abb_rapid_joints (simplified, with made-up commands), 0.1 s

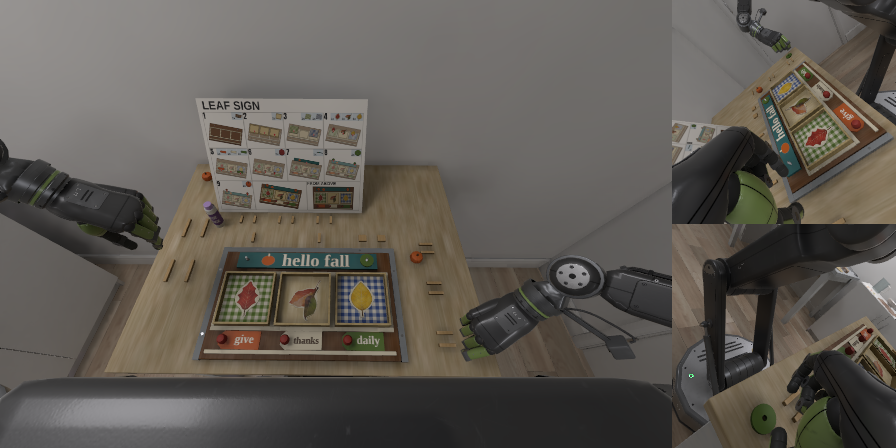R joints 21 89 -62 125 109 -57 -100, 180 -290 835, -2 2 -100, -48 88 3, 24, tips 16 20 106, 16 74 107, 6 44 74, -9 40 66, -21 39 60. L joints 68 91 -70 111 125 -76 -76, 321 354 998, 0 0 -100, 1 100 0, 18, tips 15 -23 124, 15 -70 125, 6 -43 74, -10 -40 66, -21 -39 60. Torso joints 448. Base. Head 0 56. Camera 91 0 1405, 56 0 -83, 0 -100 0
T_ROB_R: MoveAbsJ [21.5,89.0,-62.2,125.2,108.8,-56.8,-100.3], v10, fine, tool0;
T_ROB_R: g_MoveTo 24.4;
T_ROB_R: Set_thumb [16.1,19.6,106.2];
T_ROB_R: Set_index [16.4,74.2,107.3];
T_ROB_R: Set_middle [5.9,43.7,74.3];
T_ROB_R: Set_ring [-9.4,40.1,65.7];
T_ROB_R: Set_little [-21.0,38.8,59.7];
T_ROB_L: MoveAbsJ [67.7,91.0,-70.4,110.5,125.0,-76.5,-76.1], v10, fine, tool0;
T_ROB_L: g_MoveTo 18.1;
T_ROB_L: Set_thumb [15.1,-23.4,124.0];
T_ROB_L: Set_index [14.7,-69.9,125.1];
T_ROB_L: Set_middle [6.4,-43.0,73.8];
T_ROB_L: Set_ring [-9.9,-39.8,66.3];
T_ROB_L: Set_little [-21.3,-39.4,59.8];
Set_torso [448.3];
Set_base [0.0,0.0,0.0];
Set_head [0.0,55.9];

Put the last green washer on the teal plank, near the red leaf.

T_ROB_R: MoveAbsJ [20.9,88.7,-62.7,124.4,108.4,-57.2,-101.8], v80, fine, tool0;
T_ROB_R: g_MoveTo 24.9;
T_ROB_R: Set_thumb [16.1,19.5,106.1];
T_ROB_R: Set_index [16.0,74.2,107.2];
T_ROB_R: Set_middle [6.0,43.8,73.8];
T_ROB_R: Set_ring [-9.5,40.2,65.8];
T_ROB_R: Set_little [-20.7,38.7,59.7];
T_ROB_L: Set_thumb [14.8,-23.7,123.9];
T_ROB_L: Set_index [14.8,-68.9,125.0];
T_ROB_L: Set_middle [6.3,-43.1,73.2];
T_ROB_L: Set_ring [-10.0,-39.9,65.6];
T_ROB_L: Set_little [-20.9,-39.7,59.1];
Set_base [0.0,-0.1,0.0];
Set_head [0.1,56.0];
